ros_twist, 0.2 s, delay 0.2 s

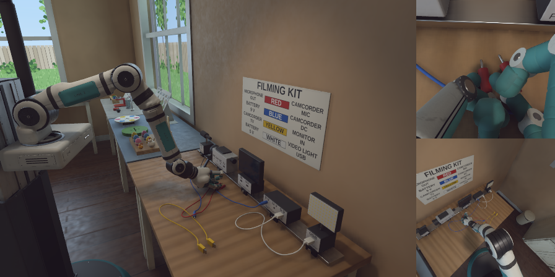R 739 125 16, 75 33 -58, -19 -73 -66, 24, tips 0 23 110, 26 -8 108, 7 9 149, 16 -19 81, -12 -4 149. Base. Camera 625 -966 649, 6 94 -34, 100 -7 -2

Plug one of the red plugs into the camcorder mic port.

twist: {linear: {x: 0.022, y: 0.012, z: 0.050}, angular: {x: 0.02, y: -0.05, z: -0.04}}
gripper: {position: 0.021}
thumb: {thumb_x: 0.000, thumb_y: 0.000, thumb_z: 0.000}
index: {index_x: 0.000, index_y: 0.000, index_z: 0.000}
middle: {middle_x: 0.000, middle_y: 0.000, middle_z: 0.000}
ring: {ring_x: 0.000, ring_y: 0.000, ring_z: 0.000}
little: {little_x: 0.000, little_y: 0.000, little_z: 0.000}
cmd_vel: {linear: {x: 0.000, y: 0.000}, angular: {z: 0.00}}
